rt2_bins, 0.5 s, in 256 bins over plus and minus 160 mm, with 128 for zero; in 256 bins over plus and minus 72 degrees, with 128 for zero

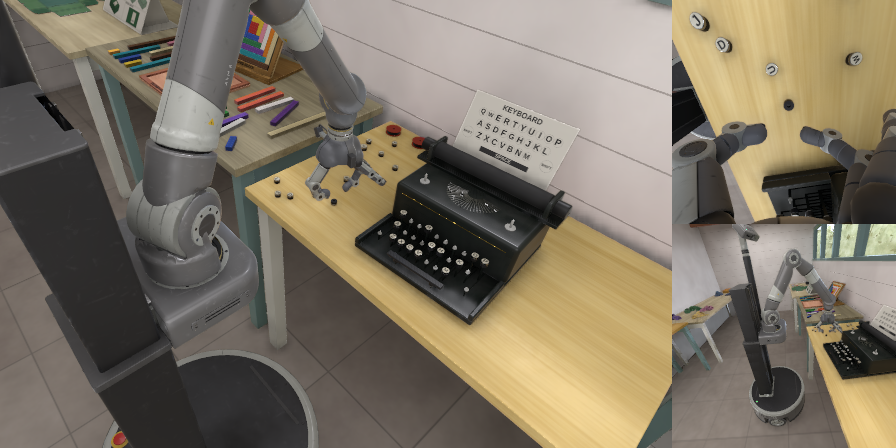R 513 89 56, 1 1 -100, 98 -18 1, 40, tips 0 -33 158, 30 124 157, 0 30 160, -30 125 157. Base. Camera -136 -576 784, 52 53 -67, 74 -67 5

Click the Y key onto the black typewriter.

0 128 128 124 127 128 128 187 128 128 128 128 128 128 128 128 128 128 128 128 128 128 128
